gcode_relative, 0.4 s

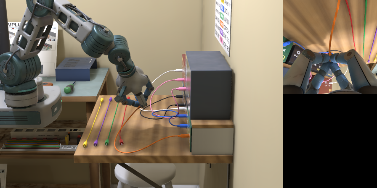R 503 -126 107, 24 53 -81, -41 81 41, 5, tips 0 -14 155, 14 0 155, 0 10 153, -9 0 153. Base. Camera 568 -1697 604, -4 96 -29, 100 3 -2

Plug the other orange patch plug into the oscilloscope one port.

G91 G1 X19.7 Y-18.7 Z12.9 A-0.9 B1.0 C-16.0 S0.0
M100 (thumb) 0.0 10.1 -7.4
M100 (index) -15.1 0.0 -12.5
M100 (middle) 0.0 -14.8 -12.1
M100 (ring) 13.9 0.0 -12.2
